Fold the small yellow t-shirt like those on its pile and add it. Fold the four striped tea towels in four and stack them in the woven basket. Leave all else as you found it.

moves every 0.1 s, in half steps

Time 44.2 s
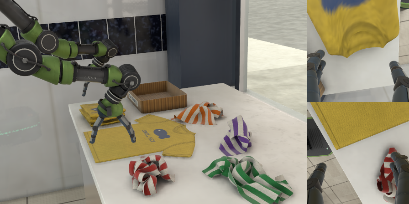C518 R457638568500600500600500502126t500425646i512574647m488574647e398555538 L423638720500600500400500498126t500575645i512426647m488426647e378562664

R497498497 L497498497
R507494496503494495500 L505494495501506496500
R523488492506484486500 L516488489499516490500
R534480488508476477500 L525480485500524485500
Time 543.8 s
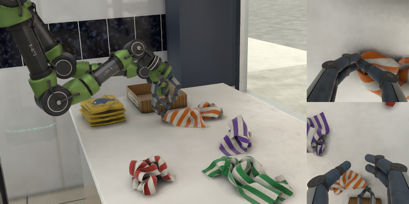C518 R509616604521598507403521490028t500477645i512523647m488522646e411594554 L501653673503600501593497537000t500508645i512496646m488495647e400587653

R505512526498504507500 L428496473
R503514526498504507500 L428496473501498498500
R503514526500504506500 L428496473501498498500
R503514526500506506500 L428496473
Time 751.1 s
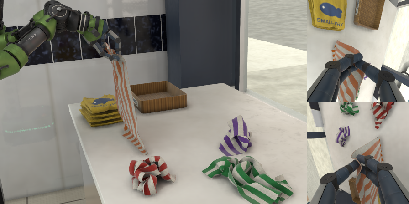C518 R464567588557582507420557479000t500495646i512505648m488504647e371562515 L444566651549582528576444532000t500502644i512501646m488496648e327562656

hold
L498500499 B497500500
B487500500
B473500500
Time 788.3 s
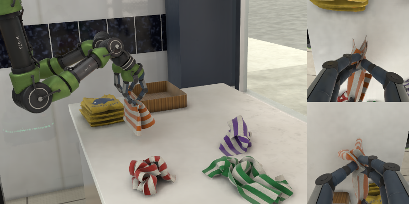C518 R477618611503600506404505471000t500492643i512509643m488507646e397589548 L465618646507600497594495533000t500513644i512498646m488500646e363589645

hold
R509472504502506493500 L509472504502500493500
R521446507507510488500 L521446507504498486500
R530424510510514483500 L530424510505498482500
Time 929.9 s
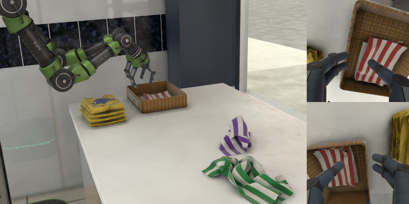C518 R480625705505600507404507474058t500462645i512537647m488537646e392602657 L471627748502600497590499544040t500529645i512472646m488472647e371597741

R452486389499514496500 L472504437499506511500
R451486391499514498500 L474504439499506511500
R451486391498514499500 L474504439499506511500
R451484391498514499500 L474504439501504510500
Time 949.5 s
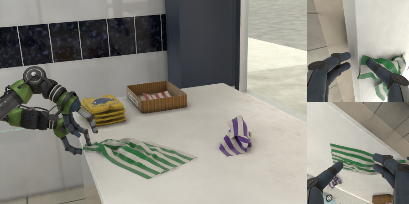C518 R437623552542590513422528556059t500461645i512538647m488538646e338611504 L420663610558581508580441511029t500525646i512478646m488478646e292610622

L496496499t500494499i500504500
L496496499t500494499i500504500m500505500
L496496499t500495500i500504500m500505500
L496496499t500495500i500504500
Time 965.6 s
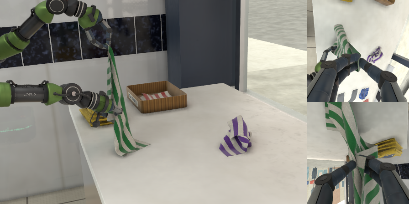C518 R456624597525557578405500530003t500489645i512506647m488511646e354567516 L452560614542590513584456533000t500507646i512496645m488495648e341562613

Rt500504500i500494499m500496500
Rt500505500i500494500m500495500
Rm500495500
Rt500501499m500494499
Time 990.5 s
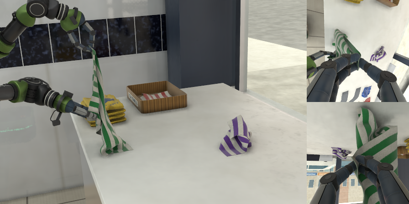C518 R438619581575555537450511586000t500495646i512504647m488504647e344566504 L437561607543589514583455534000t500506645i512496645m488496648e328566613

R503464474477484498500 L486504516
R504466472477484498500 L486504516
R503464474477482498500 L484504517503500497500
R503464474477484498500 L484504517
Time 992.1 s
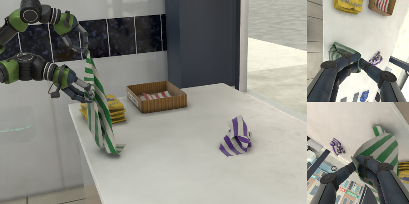C518 R440598568563571530425547547000t500495645i512503647m488504647e333564495 L429564619547586519580449533000t500506645i512496645m488496648e315567617

R496458487477482500500 L480502518501498498500
R491456490477482500500 L476500519
R486452496477484498500 L472502518503498497500
R483448499477484498500 L469502517
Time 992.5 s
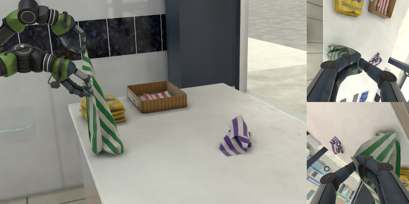C518 R439591566561575526421552534000t500495645i512503647m488504647e332563495 L426564622548585520579448533000t500506645i512496645m488496648e311567618

R482448503477484498500 L468502518
R482446503475484501500 L465502516
R482448503475484501500 L468502518503500497500
R480446504475482501500 L467502516
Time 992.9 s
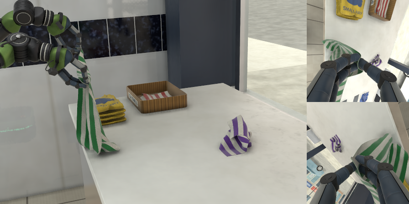C518 R437583566559578521419555520000t500496645i512503646m488504647e333564495 L422565624548585522578447533000t500506645i512496645m488496648e305567618

R480446504477482498500 L468502518503498497500
R480446504477482498500 L465502516
R478450502477484498500 L461502515501498498500
R471452500477484500500 L455502511
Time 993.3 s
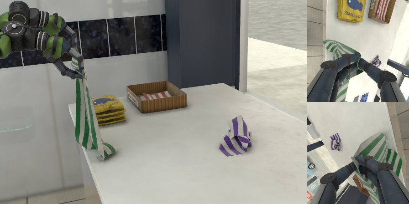C518 R434575567557580517418557505000t500496645i512503646m488504647e334564495 L417565627549584523577446533000t500506645i512496645m488496648e299566619

R457458496477484500500 L443504506503498497500
R444464493477484500500 L434504500
R435468489477484498500 L424506497
R434472487477484498500 L424504495504500499500
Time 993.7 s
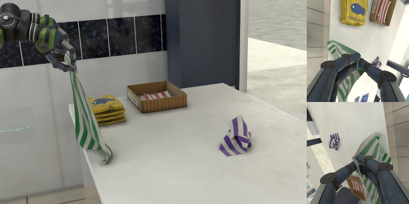C518 R427569566556582512418557491000t500496645i512503646m488504647e334563491 L408566628550583524576444532000t500506645i512496645m488496647e288564622

R451478489 L443502497
R471488494490492501500 L468502497502500499500
L487500499
hold
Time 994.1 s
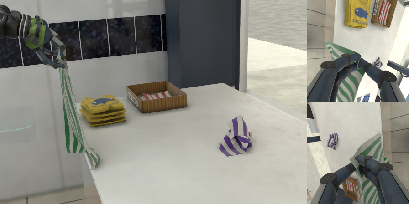C518 R420567565556582508419557483000t500496645i512503646m488504647e334562488 L400566627551582525576443532000t500506645i512496645m488496647e280561624

hold
hold
hold
hold
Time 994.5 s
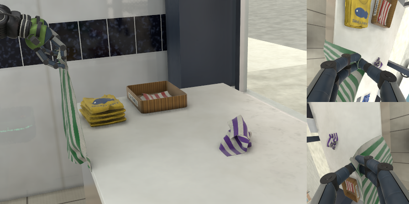C518 R421567565556583508419556482000t500496645i512503646m488504647e334562488 L401567627550583525576444532000t500506645i512496645m488496647e280561624

hold
L499502498
hold
hold
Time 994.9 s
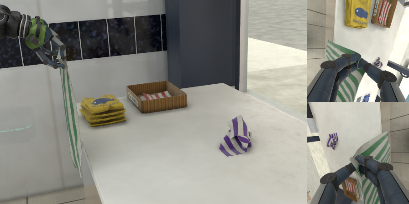C518 R420567565556583508419556482000t500496645i512503646m488504647e334562488 L401567627550583525576444532000t500506645i512496645m488496647e280561624

L500500500
hold
hold
hold
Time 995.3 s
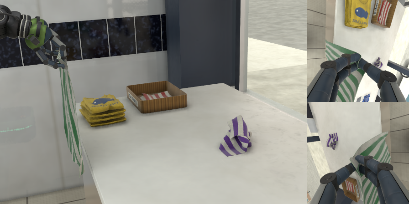C518 R421567565556583508419556482000t500496645i512503646m488504647e334562488 L401567627550583525576444532000t500506645i512496645m488496647e280561624

hold
hold
R501522498501500502500 L500522500498500501500
R503544497501502504500 L500544500497500503500
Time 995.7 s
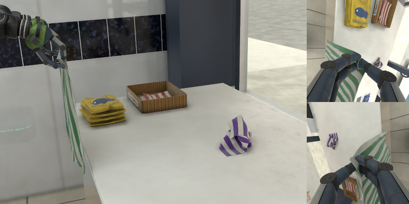C518 R421567565556583508419556482000t500496645i512503646m488504647e334562488 L401567627550583525576444532000t500506645i512496645m488496647e280561624

R505566496500502506500 L500564500495498505500
R507572496500502506500 L500572500495498505500
R507576496500500506500 L500576500495498505500
R509574495500500506500 L502576499495500505500
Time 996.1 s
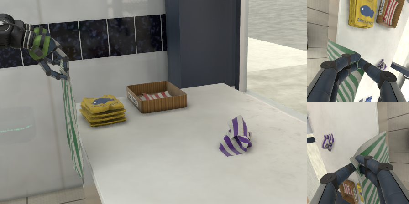C518 R422578564553584508417554483000t500496645i512503646m488504647e332561487 L401578627548585524577447534000t500506645i512496645m488496647e278560624

R516566498500500508500 L509568504495500505500
R525556501501500510500 L521558507493500506500
R541540507503500510500 L537542512494500508500t500486493i500509496m500513494
R556528513503500512500 L551528517492500508500t500484492i500511496m500515493
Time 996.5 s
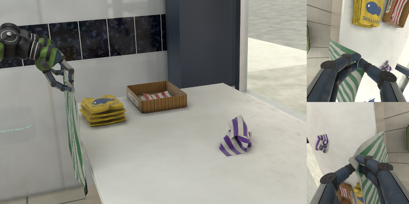C518 R425588564549587508415550483000t500496645i512503646m488504647e331562489 L404588628545587521579450535000t500506645i512496645m488496647e280561622

R567518516503500512500 L562518520492502508500t500482490i500512494m500517491
R569512518503498512500 L562512520491502507500t500480488i500514493m500518490
R553506512 L546508516493502504500t500478487i500515492m500520489
L526502509t500477486i500516492m500520489
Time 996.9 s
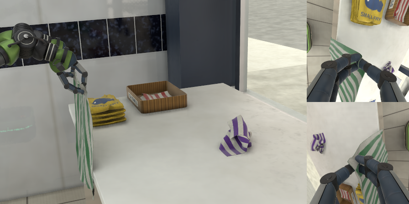C518 R435591567543590510412544484000t500496645i512503646m488504647e335565499 L413590630542589517582455537000t500506645i512497645m488497647e290564618

hold
R499498498
hold
hold
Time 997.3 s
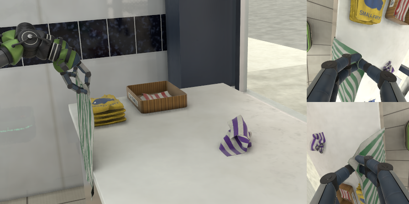C518 R437591567543590510412544484000t500496645i512503646m488504647e336565500 L414590631542590516582456537000t500505645i512497645m488497647e292565618

hold
B503500500
B511502499
B524504497
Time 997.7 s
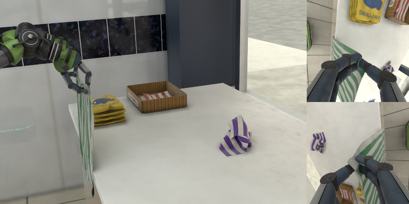C518 R438590568543590510412544484000t500496645i512503646m488504647e337565501 L415590631542589516582455537000t500505645i512497645m488497647e294565619

B536506496
B546507495
B552508495
B556509494
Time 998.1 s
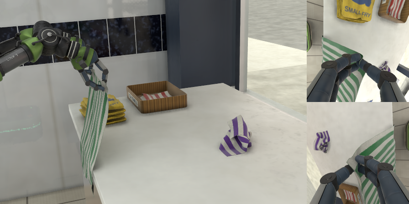C518 R454591575543590510412544485000t500496645i512503646m488504647e352565510 L432590639542589515582455536000t500505645i512497645m488497647e310565627

B556509494
B552508494
B545507495
B536506496
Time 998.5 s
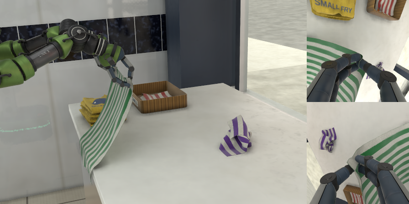C518 R475591584543590509411544486000t500496645i512503646m488504647e371565519 L454591648542590514583456534000t500505645i512497645m488497647e330565638

B524504497
B512502499
hold
L491496496
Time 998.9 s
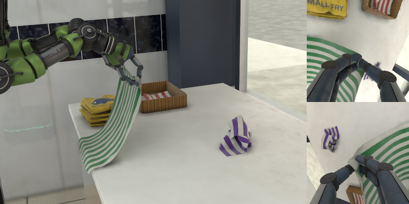C518 R480591586543590509411544487000t500496645i512503646m488504647e376565522 L460591650542590514583456534000t500505645i512497645m488497647e336565641

hold
hold
hold
hold
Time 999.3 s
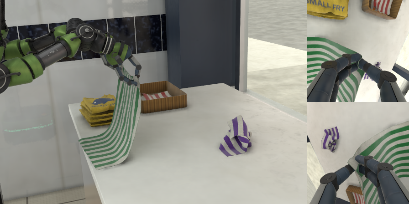C518 R479591585543590509411544487000t500496645i512503646m488504647e376565522 L459590650542590514583455534000t500505645i512497645m488497647e337565641

hold
hold
hold
R495498497 L495498497
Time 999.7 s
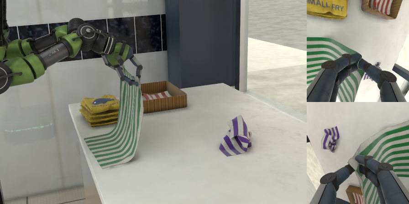C518 R480591586543590509411544487000t500496645i512503646m488504647e377565522 L460591650542590514583456534000t500505645i512497645m488497647e337565641

hold
hold
R500498500
hold
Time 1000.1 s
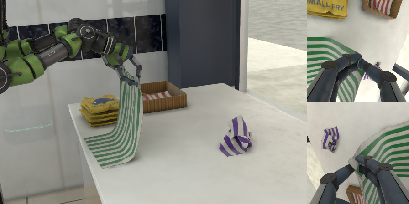C518 R480591586543590509411544487000t500496645i512503646m488504647e377565522 L460591650542590514583456534000t500505645i512497645m488497647e337565641

hold
hold
hold
hold
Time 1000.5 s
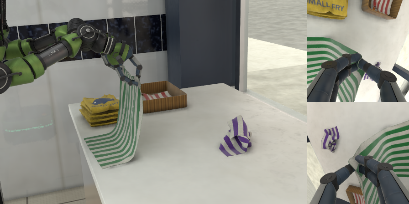C518 R480591586543590509411544487000t500496645i512503646m488504647e377565522 L460591650542590514583456534000t500505645i512497645m488497647e337565641

hold
R498506499e500506500 L498506501e500506500
R498520499e500520500 L498518501e500520500
R498538499e498538501 L498538501e500538500
R498556499e498550499 L498556501e498550501
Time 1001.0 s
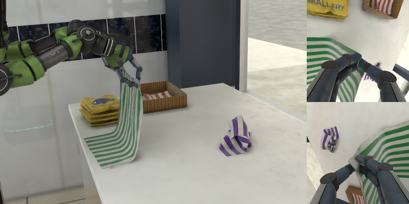C518 R480593586543590509411544487000t500496645i512503646m488504647e377567522 L460593650542590514583456534000t500505645i512497645m488497647e337567641

R498566499e498556499 L498568501e498556499
R499564498e498558499 L498564501e498558501
R499560498e498558501 L498560501e498558501
R499558498e500558500 L498556501e500558500
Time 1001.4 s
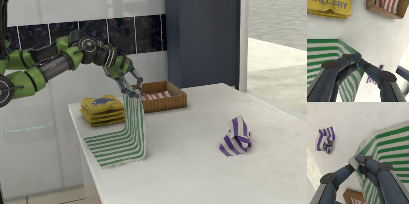C518 R480603586543590509411544487000t500496645i512503646m488504647e376576522 L460603650542590514583456534000t500505645i512497645m488497647e337576641

R498558499e500558500 L498556501e500558500
R498552499e500558500 L498552501e500558500
R498540499e501556502 L498540501e502556499
hold
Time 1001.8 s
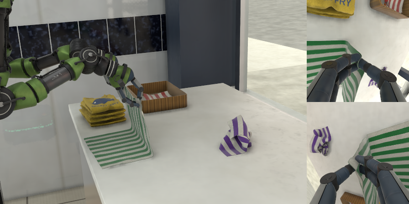C518 R480612586543590509411544487000t500496645i512503646m488504647e376585522 L460612650542590514583456534000t500505645i512497645m488497647e337585641

hold
hold
hold
hold
hold
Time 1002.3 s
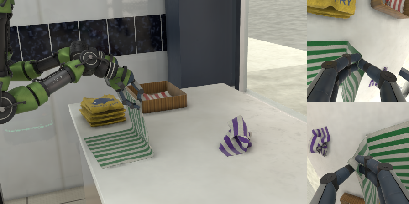C518 R480613586543590509411544487000t500496645i512503646m488504647e377588522 L460613650542590514583456534000t500505645i512497645m488497647e337587641

R518500505499498504500 L516500506499500502500
R538500510500498506500 L536500511498500507500
R554500516498498509500 L554500516496498509500
R561500518499498511500 L562500520496498509500
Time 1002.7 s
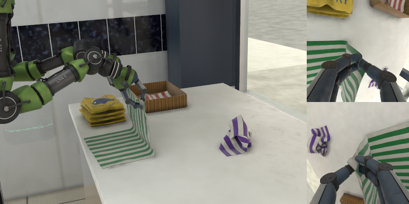C518 R484613587541591509410542486000t500496645i512503646m488504647e380589526 L464613651540591513584458534000t500505645i512497645m488497647e343588640

R564500519499498511500 L564502521494498510500
R564500519499498511500 L562500520494498510500
R563498517499496511500 L562498520495498512500
R561498518499496511500 L559498519497498511500
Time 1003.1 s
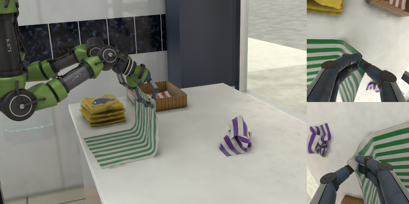C518 R494614590536593508408536485000t500495645i512503646m488504647e390589534 L474614654535593511586464536000t500505645i512497645m488497647e355589640

R561498518499496511500 L562498520497498511500
R564500519499498511500 L562500520496500509500
R564498519499498511500 L562500520496500509500
R564498519499498511500 L562500520496500509500
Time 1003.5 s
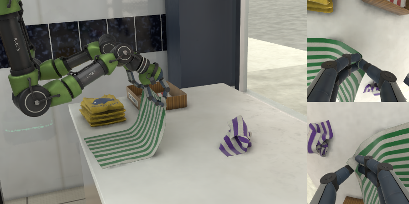C518 R503614593530595508406531483000t500495645i512503646m488504647e400589541 L484614657529595509588470537000t500505645i512497645m488497647e368589641

R563498517499498511500 L560500520496498509500
R559498517499498511500 L557498517496498509500
R543498513498498509500 L541498513
L523498508
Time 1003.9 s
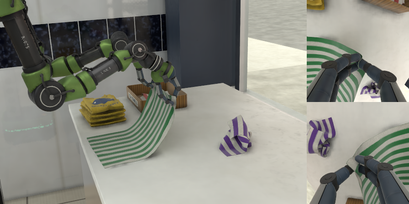C518 R513614596524597507405525482000t500495645i512503646m488504647e410587546 L493614660524597508589475539000t500505645i512497645m488497647e380587642

L507498504499500502500
hold
hold
hold
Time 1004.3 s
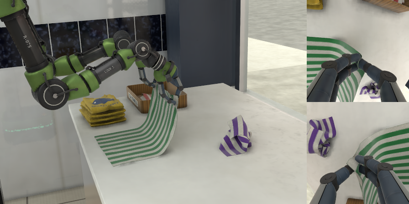C518 R514614596523597507405524481000t500495645i512503646m488504647e412586547 L494614660523597507589476539000t500505645i512497645m488497647e382586642

hold
hold
hold
hold
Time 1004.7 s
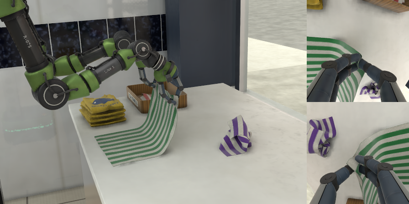C518 R514614596523597507405524481000t500495645i512503646m488504647e412586547 L494614660523597507589476539000t500505645i512497645m488497647e382586642

hold
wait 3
R490500486500498500500 L481500485
R478502475498496501500 L463502471
R469502465498494501500 L447504459501500502500
